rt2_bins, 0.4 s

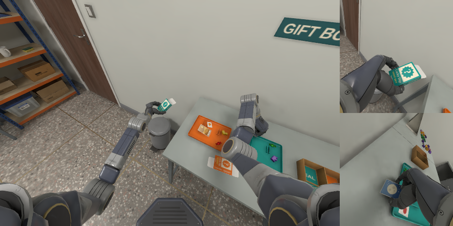R 514 -504 21, 1 -1 -100, -58 -82 0, 33, tips 15 14 124, 15 80 125, 6 43 75, -10 40 66, -21 39 60. L 650 53 79, 44 -74 -50, -87 -50 -2, 53, tips 14 -12 124, 23 -80 126, 7 -80 125, -10 -43 56, -22 -41 51. Base. Head 0 49. Camera 113 -1 649, 66 0 -75, 0 -100 0

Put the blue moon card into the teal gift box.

0 128 128 128 128 128 128 219 128 132 128 128 124 128 128 128 127 128 128 127 128 128 127 128 128 128 128 128 128 154 129 128 128 128 128 128 128 128 128 128 128 128 128 128 128 128 128 128 128 128
